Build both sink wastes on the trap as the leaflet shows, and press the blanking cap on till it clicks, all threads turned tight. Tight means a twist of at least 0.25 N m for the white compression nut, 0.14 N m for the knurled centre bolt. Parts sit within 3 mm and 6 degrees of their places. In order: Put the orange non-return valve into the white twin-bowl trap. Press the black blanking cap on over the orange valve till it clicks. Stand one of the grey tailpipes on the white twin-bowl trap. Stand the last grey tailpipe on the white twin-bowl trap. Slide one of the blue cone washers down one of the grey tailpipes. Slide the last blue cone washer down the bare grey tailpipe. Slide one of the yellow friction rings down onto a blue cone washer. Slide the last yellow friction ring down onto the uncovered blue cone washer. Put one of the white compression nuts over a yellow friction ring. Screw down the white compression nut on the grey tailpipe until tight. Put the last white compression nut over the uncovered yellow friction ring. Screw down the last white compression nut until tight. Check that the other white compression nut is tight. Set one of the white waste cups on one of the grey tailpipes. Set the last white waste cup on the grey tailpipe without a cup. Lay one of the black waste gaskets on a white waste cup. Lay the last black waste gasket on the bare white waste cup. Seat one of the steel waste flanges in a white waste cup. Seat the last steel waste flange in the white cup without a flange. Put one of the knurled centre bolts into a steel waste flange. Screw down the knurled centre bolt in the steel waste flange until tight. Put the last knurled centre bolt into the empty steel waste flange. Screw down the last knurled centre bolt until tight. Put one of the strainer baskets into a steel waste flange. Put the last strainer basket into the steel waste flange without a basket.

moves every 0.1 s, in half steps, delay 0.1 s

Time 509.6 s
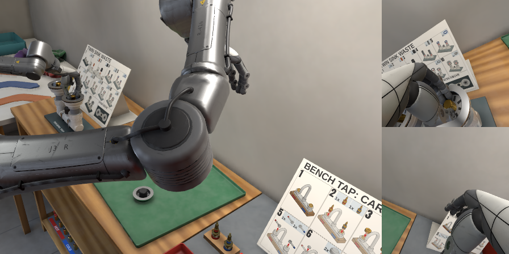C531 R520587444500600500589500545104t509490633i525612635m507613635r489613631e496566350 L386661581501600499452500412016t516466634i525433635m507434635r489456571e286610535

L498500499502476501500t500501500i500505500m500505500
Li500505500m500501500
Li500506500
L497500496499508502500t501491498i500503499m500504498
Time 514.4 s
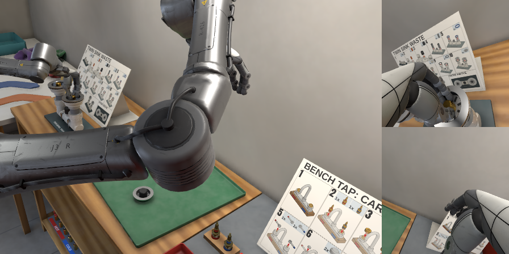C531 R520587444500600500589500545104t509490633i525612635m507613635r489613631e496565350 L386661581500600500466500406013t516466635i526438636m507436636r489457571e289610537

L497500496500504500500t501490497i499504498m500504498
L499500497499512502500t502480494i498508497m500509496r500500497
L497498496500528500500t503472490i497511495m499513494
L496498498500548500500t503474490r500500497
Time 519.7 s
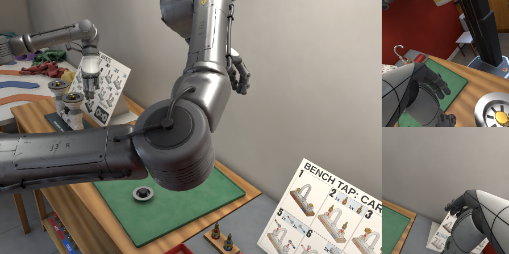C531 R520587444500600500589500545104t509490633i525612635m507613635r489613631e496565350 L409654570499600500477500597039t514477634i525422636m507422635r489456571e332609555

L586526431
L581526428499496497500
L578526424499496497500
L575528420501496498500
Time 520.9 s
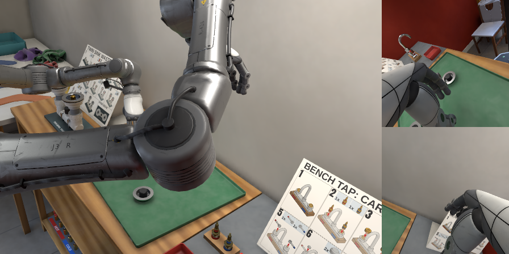C531 R520587444500600500589500545104t509490633i525612635m507613635r489613631e496565350 L456672521499600500469500595039t514477634i525422636m507422635r489456571e366631546

L536530397
L532530396499494497500
L527530396499492497500
L520528401
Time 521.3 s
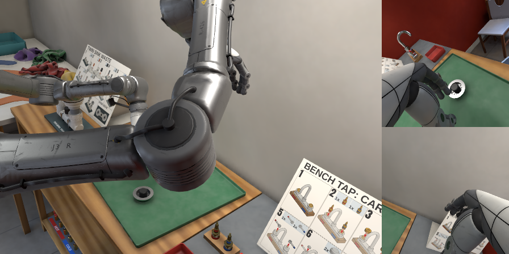C531 R520587444500600500589500545104t509490633i525612635m507613635r489613631e496565350 L464678500499600500465499594039t514477634i525422636m507422635r489456571e374639538

L515526415500494500500
L510524432
L505526457
L500524479499498497500
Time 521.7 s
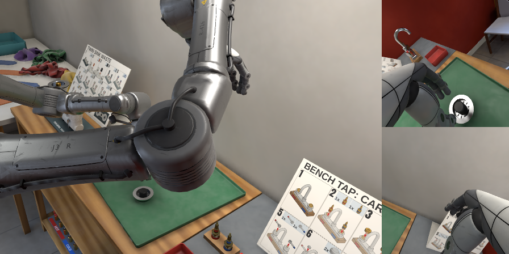C531 R520587443500600500589500545104t509490633i525612635m507613635r489613631e496565350 L468684482498600501461499592039t514477634i525422636m507422635r489456571e380646531

L497514494
L496504498
hold
hold
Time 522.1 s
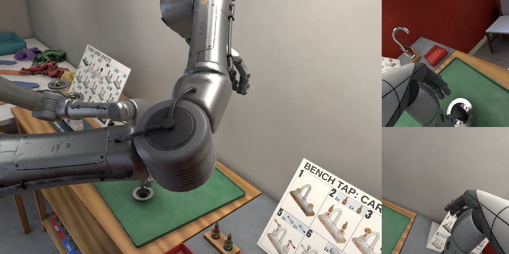C531 R520587444500600500589500545104t509490633i525612635m507613635r489613631e496565350 L469687479499600500460499592039t514477634i525422636m507422635r489456571e380648529

hold
hold
L497500501
L496500503
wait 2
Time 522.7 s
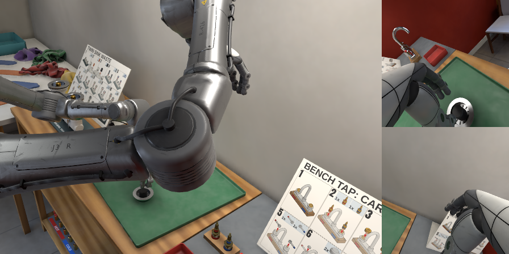C531 R520587444500600500589500545104t509490633i525612635m507613635r489613631e496565350 L469688480499600500460500592039t514477634i525422636m507422635r489456571e379648529

L498500499
L498508499
L500520500
L500530500
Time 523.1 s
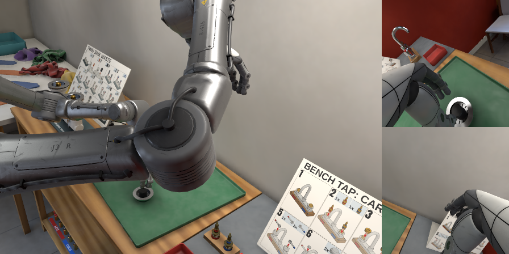C531 R520587444500600500589500545104t509490633i525612635m507613635r489613631e496565350 L469689480499600500460500592039t514477634i525422636m507422635r489456571e379648529

L500538500
L498536499
L498532499
L498524499
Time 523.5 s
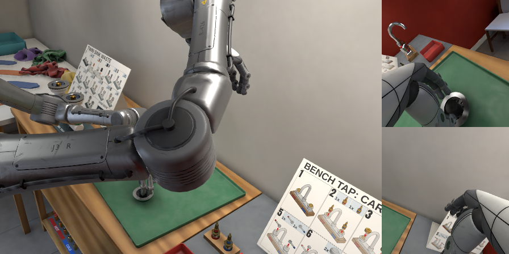C531 R520587444500600500589500545104t509490633i525612635m507613635r489613631e496565350 L469697480499600500460500592039t514477634i525422636m507422635r489456571e379651527

L498516499
L498506499
hold
Lt500499500i500502500m500502500
Lt501495500i500505500m500505500
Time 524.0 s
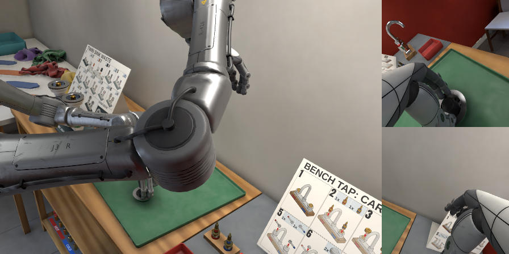C531 R520587444500600500589500545104t509490633i525612635m507613635r489613631e496565350 L469700480499600500460500592038t514477634i525423635m507422635r489456571e378652526

hold
Li500505500m500505500
Lt501497500i500505500m500505500
Lt501497500i500506500m500505500
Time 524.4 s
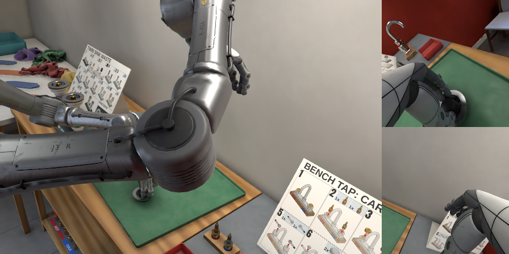C531 R520587443500600500589500545104t509490633i525612635m507613635r489613631e496565350 L469700480499600500460500592029t515472634i526427636m507428635r489456571e378652526

Lt501496500i500506500m500505500
Lt500502500i500503500m500501500
Lt500496499i500502499m500502499
Lt501490498i499504498m500503498r500500497
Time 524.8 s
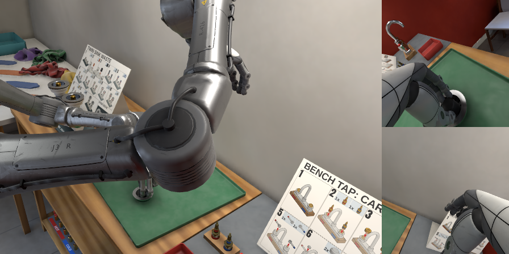C531 R520587444500600500589500545104t509490633i525612635m507613635r489613631e496565350 L469700480499600500460500592025t515472634i526431636m507431636r489456571e378652526

Lt501486497i499505498m500505498
Lt501487497i499506498r500500497
Lt501488497i499507498m500506498r500500497
Lt501488497r500500497
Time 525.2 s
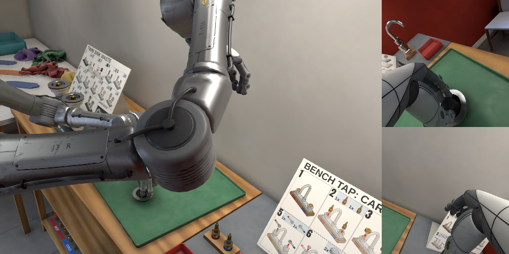C531 R520587444500600500589500545104t509490633i525612635m507613635r489613631e496565350 L469700480499600500460500592022t515469634i526431635m507432635r489456568e378652526

Lt501488497r500500497
L498496499t501488497r500499497
L498486499t501488497r500499497
L496474503t500492498i499505499m500504499r500499497
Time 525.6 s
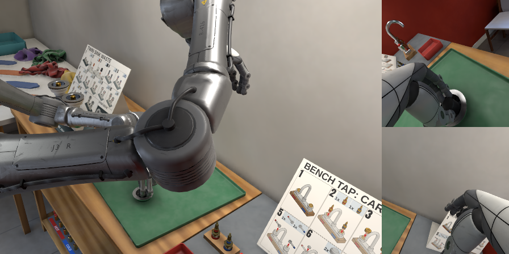C531 R520587444500600500589500545104t509490633i525612635m507613635r489613631e496565350 L469700480499600500460500592022t515469634i526431635m507432635r489456564e378652526

L493462517501494498500t500492498
L489456533501486498500t500492498r500499498
L482452554500478500500t500491498
L477452572500470500500
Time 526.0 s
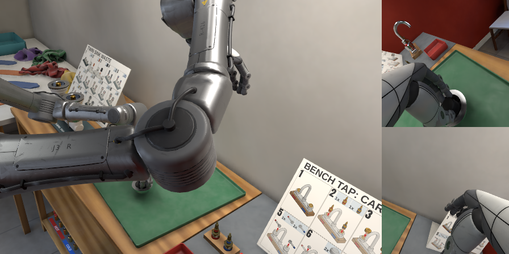C531 R520587443500600500589500545104t509490633i525612635m507613635r489613631e496565350 L468692485500600501454499589022t515470634i526431636m507432635r489455561e376650529

L471456582500466500500t501490497i499506498r500499499
L467462585500466500500t501489497m499505498e444488527
L467462585500464500500t501487497i499507498m499506498
L464462583499464502500t501488497
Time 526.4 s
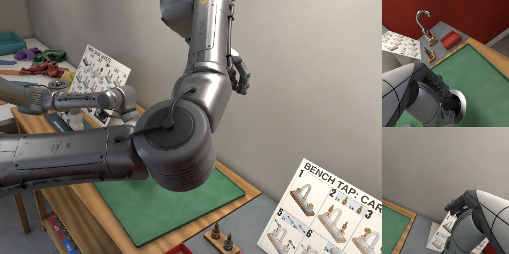C531 R520587444500600500589500545104t509490633i525612635m507613635r489613631e496565350 L462683502500600500434500575022t515470634i526431635m507432635r489454560e364646536

L462462582500464500500t501488497
L460464581500466500500t501488497
L457462579500464500500t501488497
L455462578502464501500t501488497
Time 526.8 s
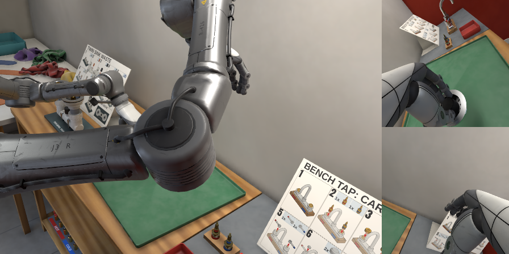C531 R520587444500600500589500545104t509490633i525612635m507613635r489613631e496565350 L454675520500600500417500555022t515469634i526431635m506432635r489454560e351642541

L453462577502464501500t501488497
L452462574500466500500t501488497e450480509
L450462575500466500500t501488497
L448462574502464501500t501488497
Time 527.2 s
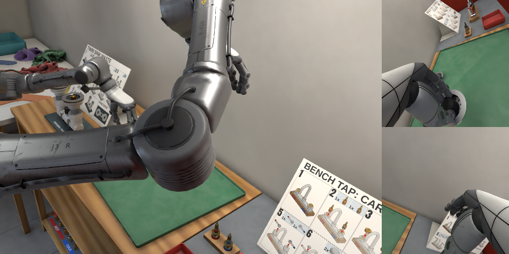C531 R520587444500600500589500545104t509490633i525612635m507613635r489613631e496565350 L445667536500600499405500532022t515469634i526431635m506432635r489454560e337637544

L448462574502464501500t500488497
L446462573500464500500t500488497
L441462575500464500500t500488497
L439462574501464503500t500488497
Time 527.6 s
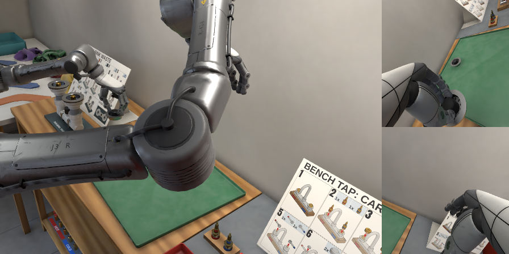C531 R520587444500600500589500545104t509490633i525612635m507613635r489613631e496565350 L433660552501600499400501506022t515469634i526431635m506432635r489454560e325631545

L438462571501464503500t500488497e455476498
L436462572502464501500t500488497e459480496
L434466571502464501500t500488497e458482493
L432470570502466501500t500488497
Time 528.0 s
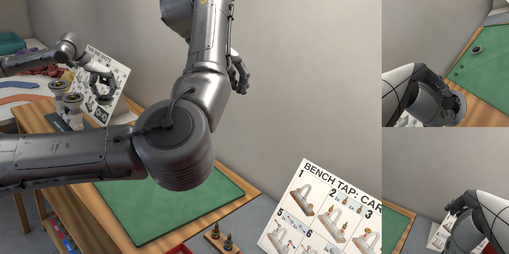C531 R520587444500600500589500545104t509490633i525612635m507613635r489613631e496565350 L420652568500600500402500479022t515469634i526431635m506432635r489454560e314626545

L428478570502466501500t500488497
L424486568501464503500t500488497
L421490569501464503500t500488497
L418494567502464501500t500488497
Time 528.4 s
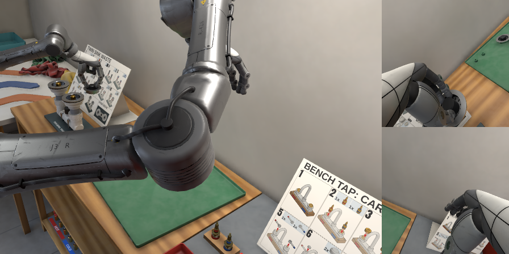C531 R520587444500600500589500545104t509490633i525612635m507613635r489613631e496565350 L405648583500600499411500455022t515469634i526431635m506432635r489454560e304623542

L414496565502464501500t500488497
L412496561500464500500t500488497
L410496560502464501500t500488497
L407498557501466503500t500488497
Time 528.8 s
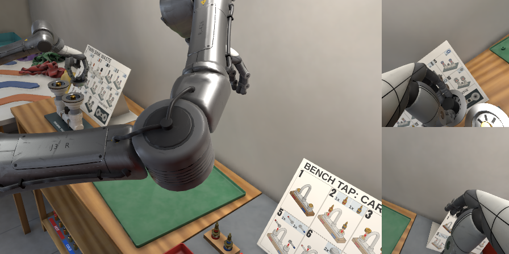C531 R520587444500600500589500545104t509490633i525612635m507613635r489613631e496565350 L387647598501600499425501434022t515469634i526431635m506432635r489454560e296623537

L408498552501466503500t500488497
L411500547501468503500t500488497
L421502536502472501500t500488497
L435504528502478501500t500488497
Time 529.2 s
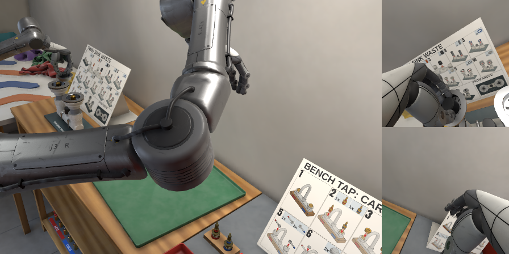C531 R520587444500600500589500545104t509490633i525612635m507613635r489613631e496565350 L368647609501600500443500418022t515469634i526431635m506432635r489454560e290623533

L457512515499486502500t500488497
L478518506499494502500t500488497
L493514501t500488497
Lt500488497
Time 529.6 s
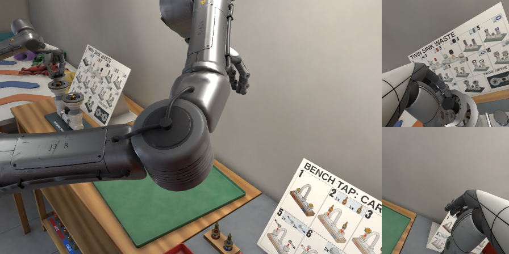C531 R520587444500600500589500545104t509490633i525612635m507613635r489613631e496565350 L361650612500600499450500413022t515469634i526431635m506432635r489454560e288625531

L500498496502500501500t499488497
Lt499488497
Lt499488497
Lt499488497m501505498
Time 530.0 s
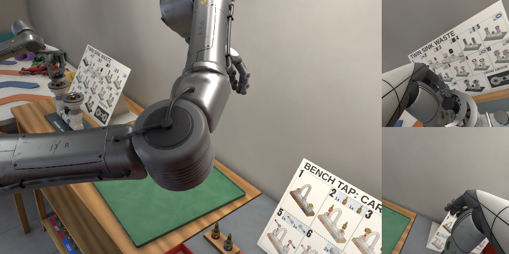C531 R520587444500600500589500545104t509490633i525612635m507613635r489613631e496565350 L361651612500600500450500413022t515469634i526431635m506432635r489454560e288625530

Lt499488497
Lt499488497i498507498
L500496496t499488497
Lt499488497
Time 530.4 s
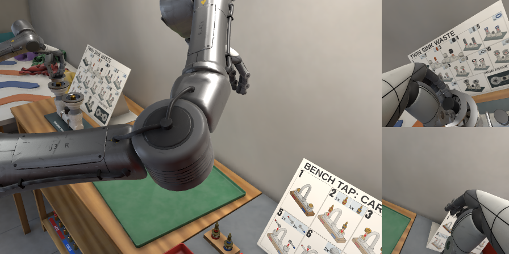C531 R520587444500600500589500545104t509490633i525612635m507613635r489613631e496565350 L361651612500600500450500413022t515469634i526431635m507432635r489454560e288625530

Lt499488497
Lt499492498i499505499m500504498
Lt499492498
L499498497t499492498
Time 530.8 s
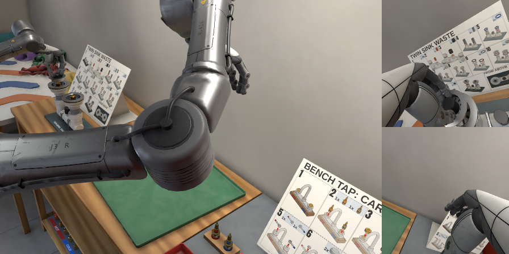C531 R520587444500600500589500545104t509490633i525612635m507613635r489613631e496565350 L361651612500600500450500413022t515470634i525431635m507432635r489454560e288625530

L497500496t499491498
L497504496t499491498
L497506496t499491498
L499508497t499491498m500503499
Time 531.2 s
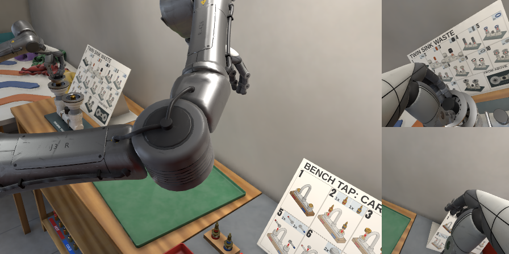C531 R520587444500600500589500545104t509490633i525612635m507613635r489613631e496565350 L361652612500600500450500413022t515470634i525431636m507432635r489454560e288625530

L499508497t499491498
L499508497t499491498
L499508497t499491498
L500508496t499491498
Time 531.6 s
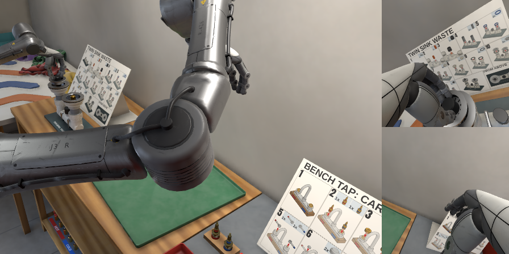C531 R520587444500600500589500545104t509490633i525612635m507613635r489613631e496565350 L361654612500600500450500413023t515470634i525431636m507432635r489454560e288626530

L498508495t499491498
L497508496t499491498
L499508497t499491498
L499506497t499491498
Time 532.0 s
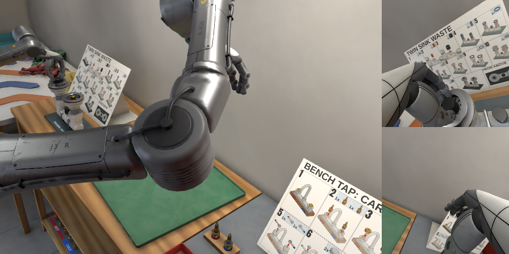C531 R520587444500600500589500545104t509490633i525612635m507613635r489613631e496565350 L361656612500600500450500413022t515470634i525431636m507432635r489454560e288628529

L499506497t499491498
L499508497t499491498
L499508497t499491498
L497506496t499491498
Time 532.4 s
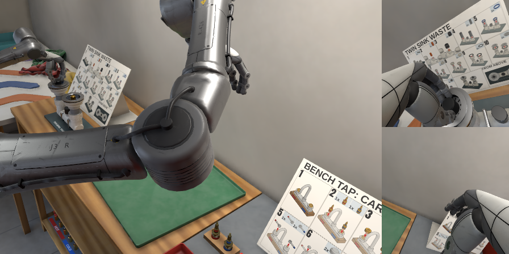C531 R520587444500600500589500545104t509490633i525612635m507613635r489613631e496565350 L361658612500600500450500413022t515470634i525431636m507432635r489454560e288629528

Lt499491498
Lt499491498
Lt499491498
Lt499491498
Lt499496499i500502499m500502499
L499494497t500501500i500501500m500501500
Li500499500m500499500
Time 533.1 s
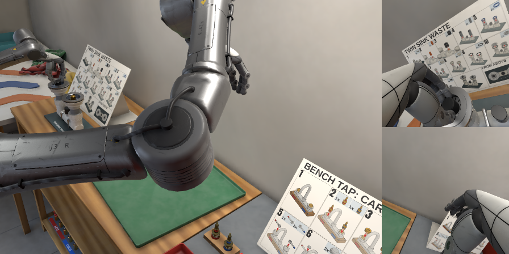C531 R520587444500600500589500545104t509490633i525612635m507613635r489613631e496565350 L361659612500600500450500413023t515470634i525431636m507432635r489454560e288629528

hold
Lt500501500i500499500m500498500
Li500498500
Lt499505500i500495500m500495500r500500501
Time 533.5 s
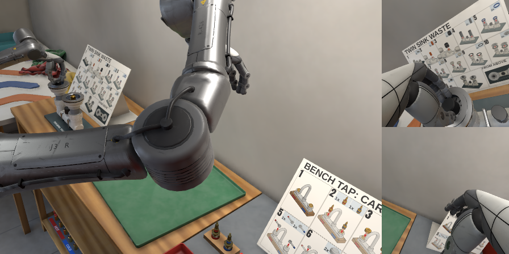C531 R520587444500600500589500545104t509490633i525612635m507613635r489613631e496565350 L361659612500600500450500413026t515472634i526430636m507430635r489454560e288629528

Lt499505500i500493500m500493500r500502505
Lt499503500r500503507
Lr500503507
L499490497r500501506
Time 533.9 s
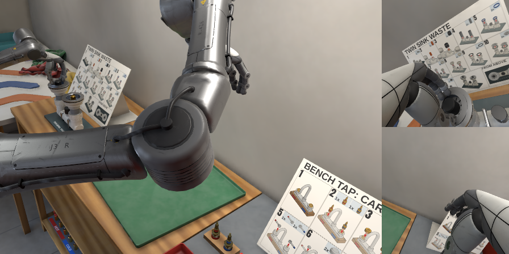C531 R520587444500600500589500545104t509490633i525612635m507613635r489613631e496565350 L361659612500600500450500413037t514476634i526423636m507424635r489456564e288629528

L500478496m499499500r500500504
L508466493r500500503
L525458491
L548458487500502500500r500500501
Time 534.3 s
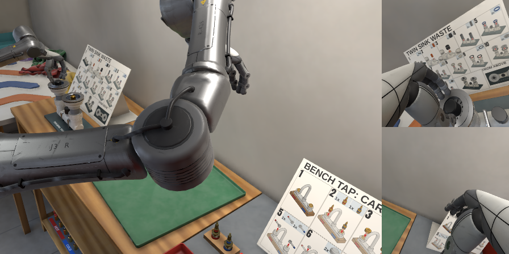C531 R520587444500600500589500545104t509490633i525612635m507613635r489613631e496565350 L361655612500600500450500413038t514476634i526422636m507422635r489457570e288628529

L574464481
L592472473500504500500
L600478468
L602482464500504500500
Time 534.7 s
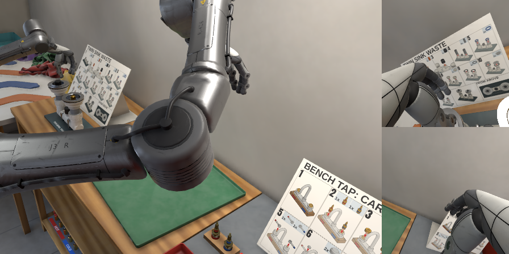C531 R520587444500600500589500545104t509490633i525612635m507613635r489613631e496565350 L376648609500600500449500414038t514476634i526422636m506422635r489457571e295624536

L602484460
L600484459499504497500
L601484457499504497500
L600484455501504498500
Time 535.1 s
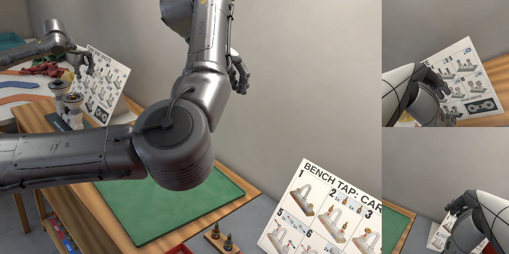C531 R520587444500600500589500545104t509490633i525612635m507613635r489613631e496565350 L397646601499600500447499415038t514476634i526422636m506422635r489457571e308623543

L599484452501504498500
L598486451501504498500
L599486449498504499500
L598490446498504499500
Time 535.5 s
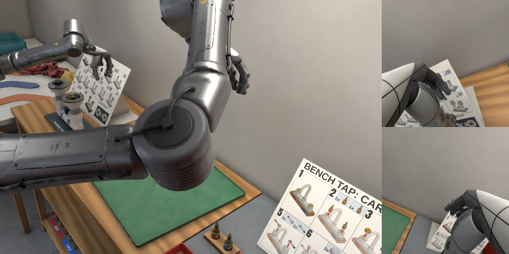C531 R520587444500600500589500545104t509490633i525612635m507613635r489613631e496565350 L419643592500600500445500416038t514476634i526422636m506422635r489457571e324624549

L596492445501504498500
L596498445501504498500
L594504444501504498500
L593512442499504497500
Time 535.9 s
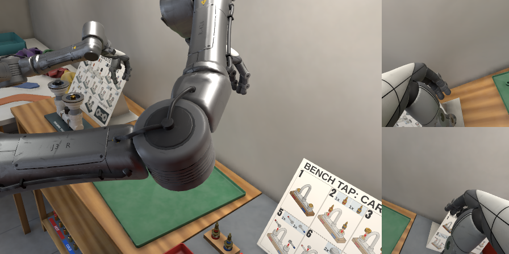C531 R520587444500600500589500545104t509490633i525612635m507613635r489613631e496565350 L439642582499600500443500418038t514476634i526422636m506422635r489457571e343626550

L589524442498504499500
L586534442500504500500
L584542443501504498500
L579548443501504498500
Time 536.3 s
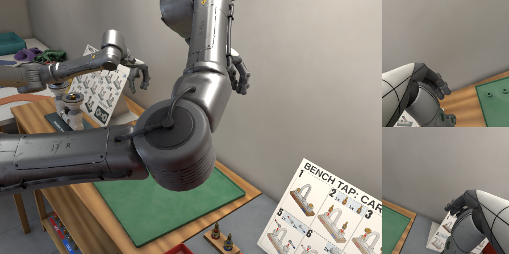C531 R520587444500600500589500545104t509490633i525612635m507613635r489613631e496565350 L459647570499600499441499419038t514476634i526422636m506422635r489457571e361630547

L577550442
L576552441501502498500
L574552440501502498500
L573552437501504498500e563518459
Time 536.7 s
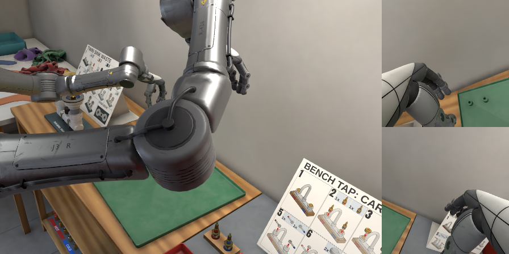C531 R520587444500600500589500545104t509490633i525612635m507613635r489613631e496565350 L476658559499600500439499421038t514476634i526422636m506422635r489457571e376636540

L571552436e562516458
L570552435501504498500
L568552435
L566550434499502497500
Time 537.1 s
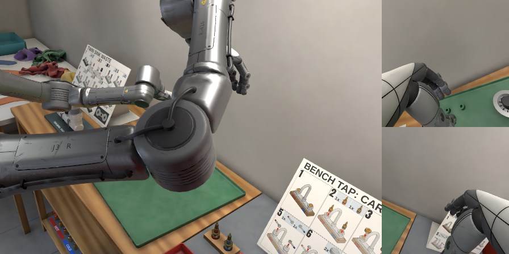C531 R520587444500600500589500545104t509490633i525612635m507613635r489613631e496565350 L491670545499600500437499422038t514476634i526422636m506422635r489457571e389640531

L563552432499502497500
L554546438501502498500
L544540449501502498500
L529534463
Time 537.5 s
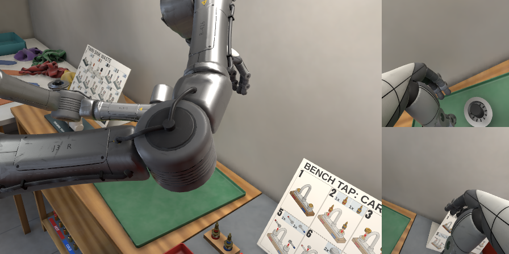C531 R520587444500600500589500545104t509490633i525612635m507613635r489613631e496565350 L505680532499600500436499423038t514476634i526422636m506422635r489457571e400643520

L513532480e518502480
L504522493
L498508499
hold
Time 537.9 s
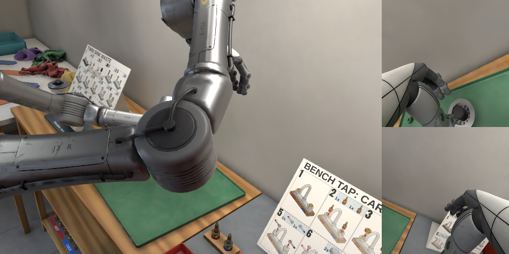C531 R520587443500600500589500545104t509490633i525612635m507613635r489613631e496565350 L510687527500600500436500423038t514476634i526422636m506422635r489457571e404644515

hold
L497498501
hold
hold
L495498502
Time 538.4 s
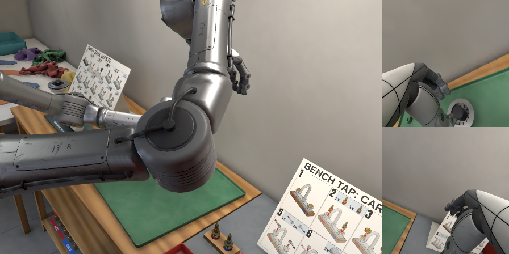C531 R520587443500600500589500545104t509490633i525612635m507613635r489613631e496565350 L510687527500600500436500423038t514476634i526422636m506422635r489457571e404644515

hold
L496498503
hold
hold
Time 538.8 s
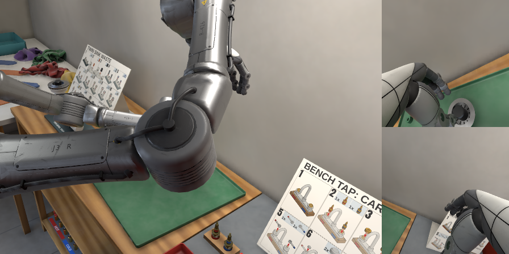C531 R520587443500600500589500545104t509490633i525612635m507613635r489613631e496565350 L510687527500600500436500423038t514476634i526422636m506422635r489457571e404644515

L496510498
L496522498
L496534498
L498538499
